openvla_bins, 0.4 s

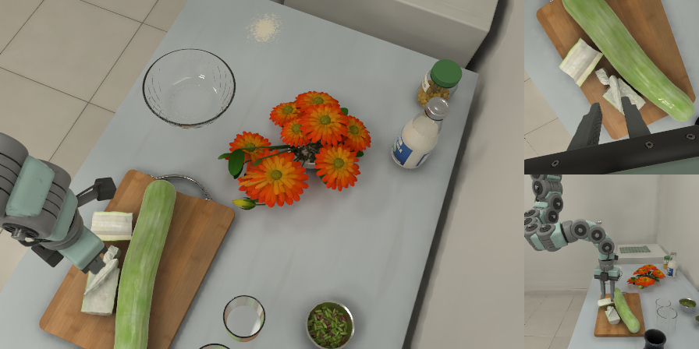R -287 137 850, -5 43 90, 79 57 -23, 32. Camera 1792, 5 -43 -90

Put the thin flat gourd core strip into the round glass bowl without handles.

133 147 157 128 128 128 74
